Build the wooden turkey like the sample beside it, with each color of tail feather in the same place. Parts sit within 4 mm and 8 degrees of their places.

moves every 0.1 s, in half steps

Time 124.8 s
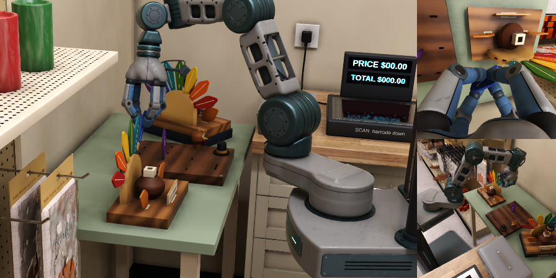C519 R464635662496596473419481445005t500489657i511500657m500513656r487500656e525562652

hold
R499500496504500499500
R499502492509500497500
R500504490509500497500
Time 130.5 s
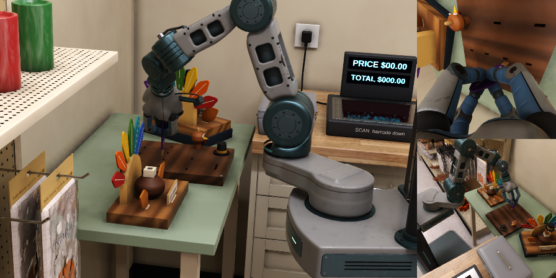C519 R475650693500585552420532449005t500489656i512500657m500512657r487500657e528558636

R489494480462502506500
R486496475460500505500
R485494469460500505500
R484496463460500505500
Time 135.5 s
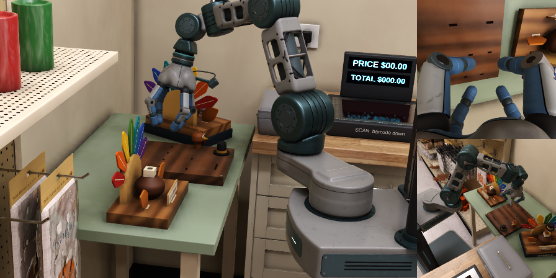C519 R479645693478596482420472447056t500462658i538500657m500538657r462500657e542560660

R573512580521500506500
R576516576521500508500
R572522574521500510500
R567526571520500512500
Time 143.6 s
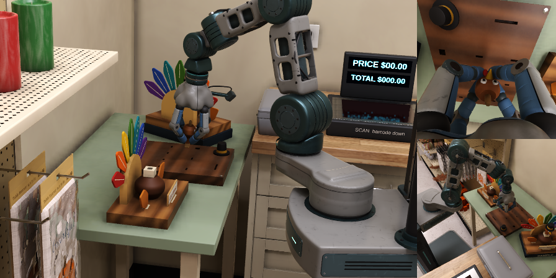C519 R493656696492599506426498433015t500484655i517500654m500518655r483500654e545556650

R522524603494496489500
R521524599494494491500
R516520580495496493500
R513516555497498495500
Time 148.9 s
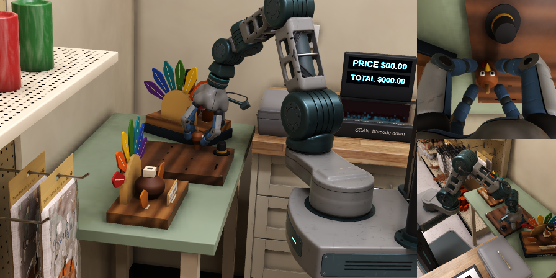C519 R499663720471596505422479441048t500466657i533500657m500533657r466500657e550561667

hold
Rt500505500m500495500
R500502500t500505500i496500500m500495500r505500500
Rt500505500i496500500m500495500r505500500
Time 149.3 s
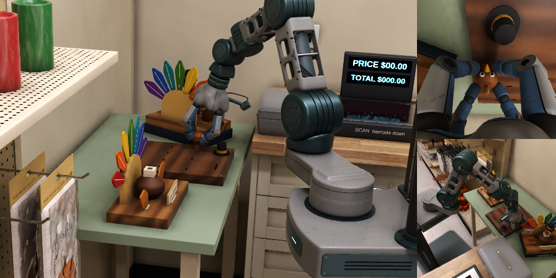C519 R499664720471596504422479441035t500473657i529500657m500527657r472500657e551561667

Rt500505500m500495500
Rt500500499i496500500m500500499r505500500
Rt500503499i497500499m500495498r503500499
Rt500509496i489500495m500486494r512500495
R500498500t500514494i481500491m500478490r519500490
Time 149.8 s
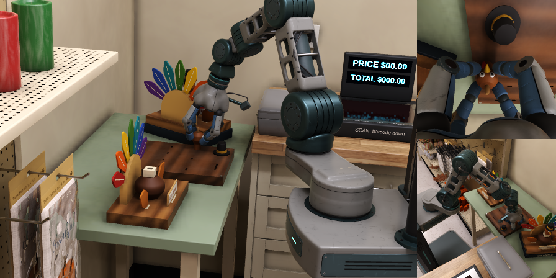C519 R499664720471596504422479441032t500475657i526500657m500526657r475500657e550561667

R500484500t500515493i478500489m500476488r522500488e509498495
R498468498i479500490m500477489r521500489e512494488
R497464485e512488478
R492466466e510482467
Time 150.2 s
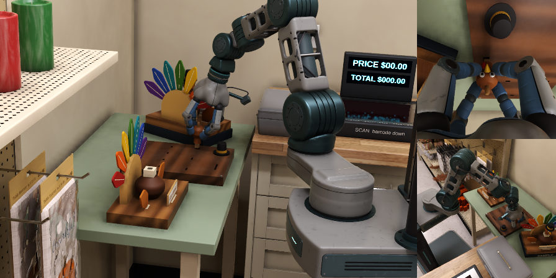C519 R499658719471596505422479441030t500476657i526500657m500525657r476500657e552560665

R485468436
R480470409
R476472394500502500500
R474472394
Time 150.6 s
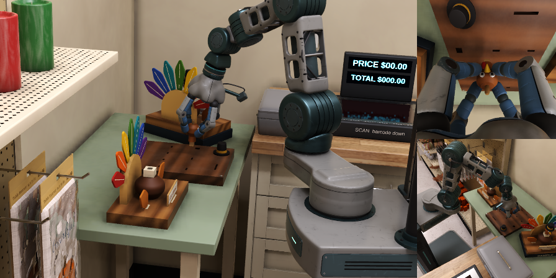C519 R495652701471596505422479441030t500476657i526500657m500525657r476500657e555555651

R472472394
R472472395
R470472395
R469474397
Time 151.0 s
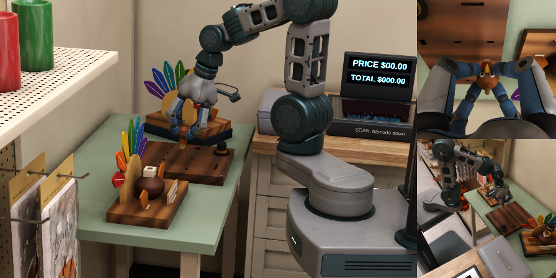C519 R489646679471595506422480441030t500476657i526500657m500525657r476500657e559553635

R466474396
R464476396498500500500
R464478396
R462480396
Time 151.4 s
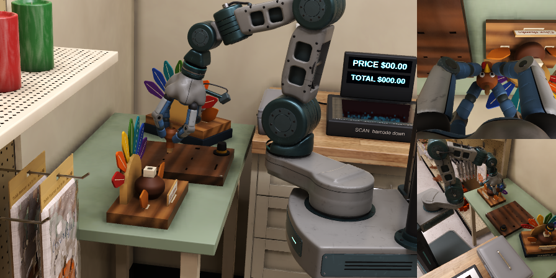C519 R481641657471596505421479442030t500476657i526500657m500525657r476500657e562554626

R459484399498500498500
R458488403
R465494423e479500494
R473500444
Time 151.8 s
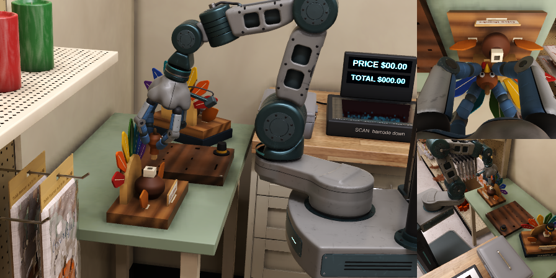C519 R473638637472596505421480442030t500476657i526500657m500525657r476500657e559555622

R487502471
hold
hold
hold
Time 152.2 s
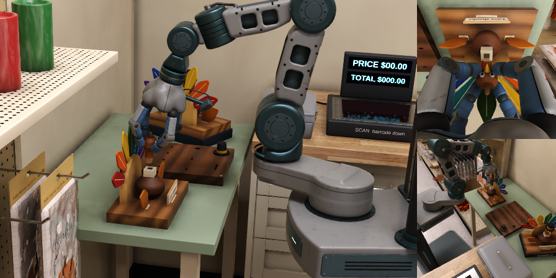C519 R471638633472596505421480442030t500476657i526500657m500525657r476500657e558555622

hold
hold
R500502500500500498500
R500506500499500496500
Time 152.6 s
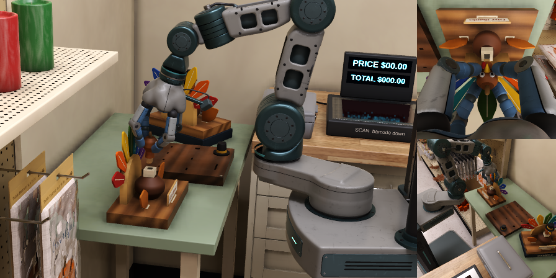C519 R471639633473596505421481442030t500476657i526500657m500525657r476500657e558554622

R498510500
R500510502
R500510502
R500512500
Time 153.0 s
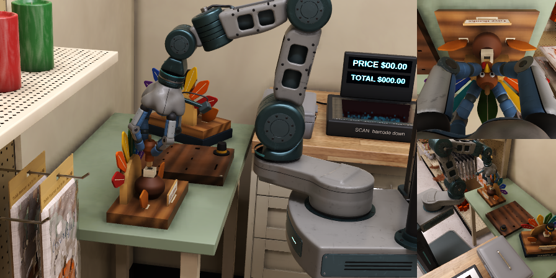C519 R471641633474596504421481442030t500476657i526500657m500525657r476500657e556554622

R500512500
R500512500
R500510500
R500512500
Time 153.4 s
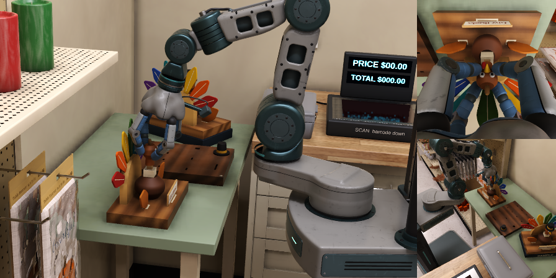C519 R471643633474596504421481442030t500476657i526500657m500525657r476500657e555554622

R500512500
R500512500
R500512500
hold
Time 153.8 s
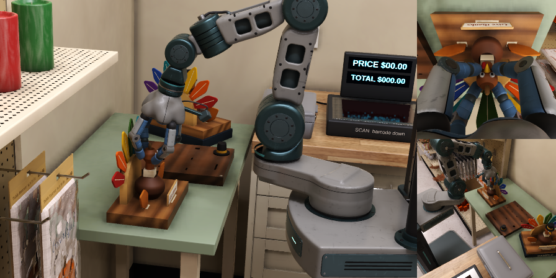C519 R471646633474596504421481442030t500476657i526500657m500525657r476500657e554554622

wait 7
R500500500t500508497i488500495m501487495r512500495
R500498500t500501500i499500500m500499500r501500500
Rt500498500i502500500m500502500r498500500
R500494500t500496500i504500500m500504500r496500500
R504484499t500494500i506500500m500506500r494500500
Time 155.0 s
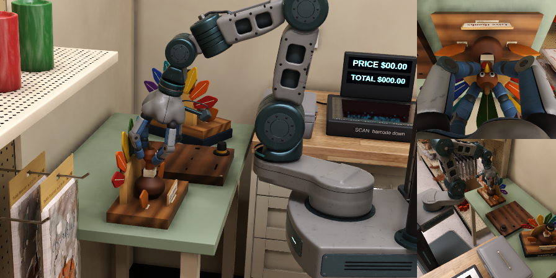C519 R471645633474596504421481442035t500473657i528500657m500528658r474500657e554554622

R508470499t500493500i506500500m500506500r493500500
R514458502t500495500i503500500m500504500r495500500
R520454512t500498500
R529462533
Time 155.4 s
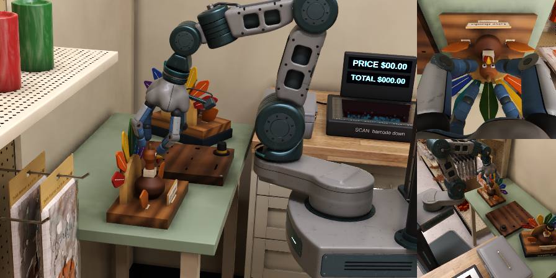C519 R473638633473596504421481442046t500467657i533500657m500533658r468500657e560555622

R537476557500500500500
R543494579
R547508588502500500500
R549520590504500499500
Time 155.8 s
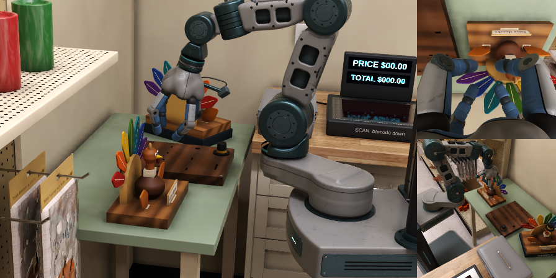C519 R483635649473596505421481442047t500467657i533500657m500533658r467500657e567556624

R551526588
R549528588503500496500
R551530588505500495500
R552532586505500495500
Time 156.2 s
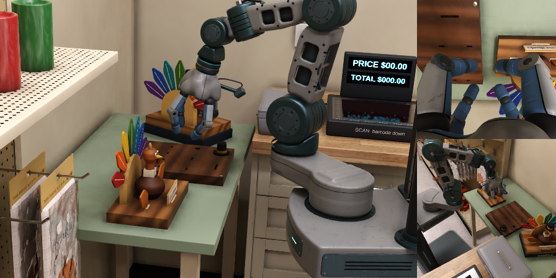C519 R494641668475597507421484441047t500467657i533500657m500533658r467500657e568555627

R552534584503500494500
R550534586501500492500
R547534588501502492500
R547534588499502492500
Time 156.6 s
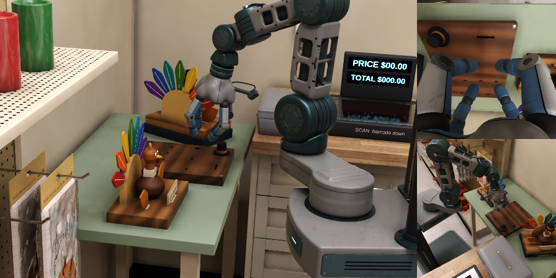C519 R505648687480598508420488441047t500467657i533500657m500533658r467500657e564553636

R545532587497500491500
R543532589495500491500
R538532586494500491500
R529530568494500491500
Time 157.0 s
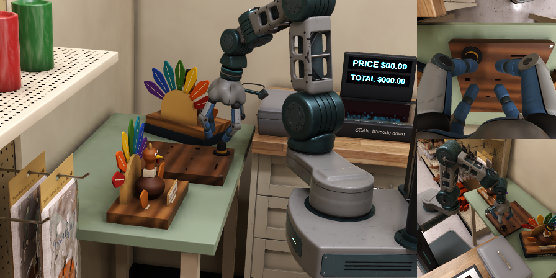C519 R514655705487599503420491441047t500467657i533500657m500533658r467500657e559555652

R520524546495502493500
R508512524
hold
R500500500
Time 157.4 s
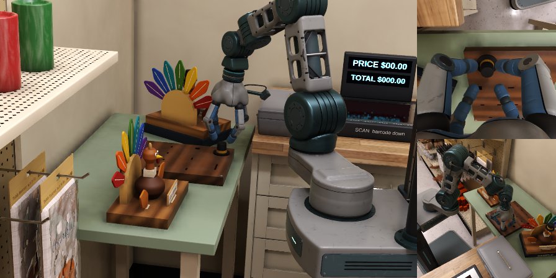C519 R517659712490599501419492442047t500467657i533500657m500533658r467500657e557557659

hold
hold
hold
R498514500t500504500i496500500m500495500r504500500
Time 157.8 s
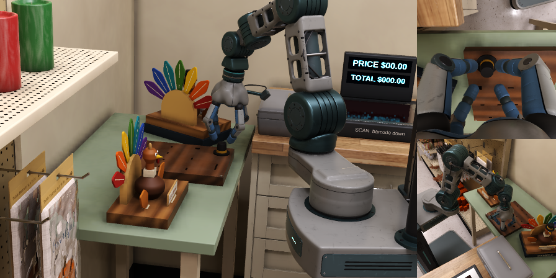C519 R517659712490599501419492442046t500467657i533500657m500533658r467500657e557557659

R496530499
R496538501t500504500m500495500r504500500
R496534499502498500500t500504500i496500500m500495500r504500500
R498520500t500504500i496500500m500495500r504500500
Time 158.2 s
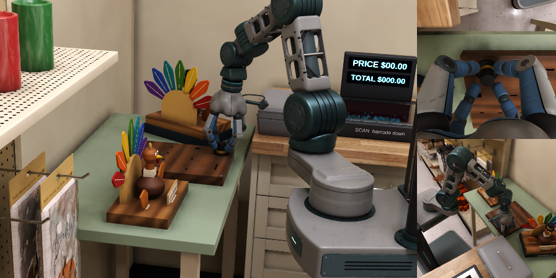C519 R516666712490599502419493441035t500473657i528500657m500527658r472500657e554558662

Rt500504500i496500500m500495500r504500500
Rt500504500i496500500m500495500r504500500
Rt500504500i496500500m500495500r504500500
Rt500504500i496500500m500495500r504500500
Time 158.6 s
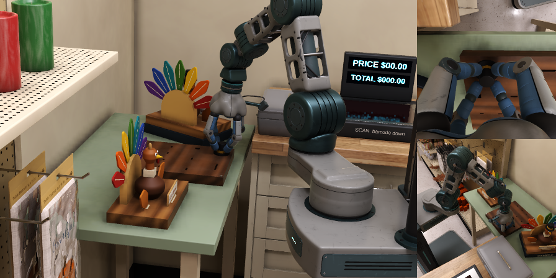C519 R516667712489599502419493441025t500477657i524500657m500522658r477500657e554559662

Rt500504500i496500500m500494499r504500500
Rt500499500i496500500m500499499r504500500
R500498498t500499500i501500500m500500499r504500500
R497484493t500504498i496500498m500494497r504500498
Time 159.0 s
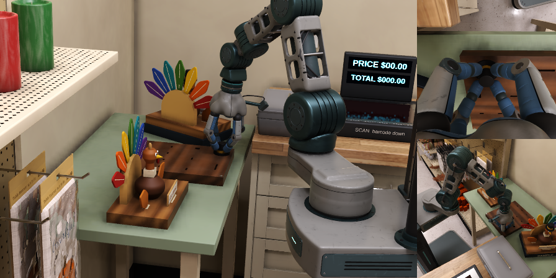C519 R516666712489599502419493441025t500477658i523500658m500521658r479500658e554559662

R493468483t500510496i487500494m500485493r512500494
R481454458500500498500t500515493i478500489m500477489r519500489
R469450434t500515492i477500488m500476487r521500488
R462450418t500515493m500477488r520500489
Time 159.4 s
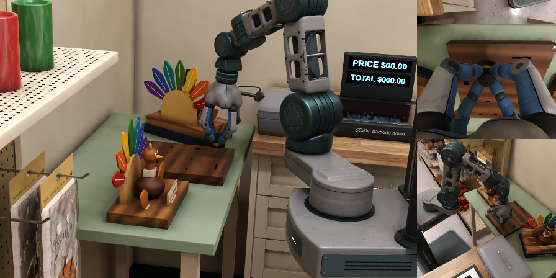C519 R511656701490599503419494441020t500480657i521500657m500519657r481500656e556555653

R458452413
R458452413498502500500
R455454413
R454454415e512498455
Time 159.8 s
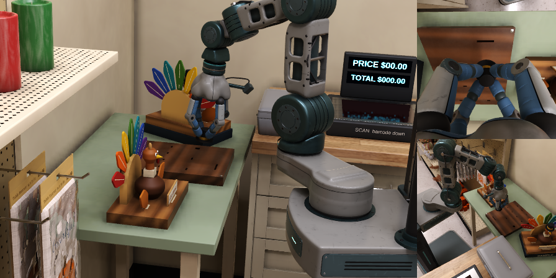C519 R502646683490599503419494442020t500480657i521500657m500519657r481500656e558553639

R452456414e511500463
R452456414
R450458414
R450460414498500500500
